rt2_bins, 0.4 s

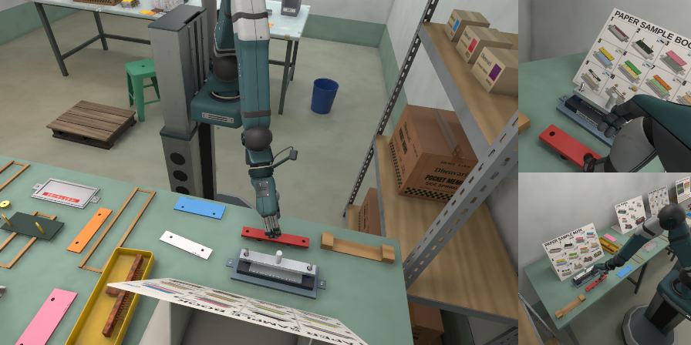R 329 -434 80, 32 3 -95, 9 -100 0, 43, tips 15 18 124, 24 76 126, 7 76 125. Base. Camera 352 -946 740, -12 72 -68, 97 22 7

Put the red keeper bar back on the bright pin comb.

0 128 128 103 130 122 121 139 128 128 128 128 128 128 128 128 128 128 128 128
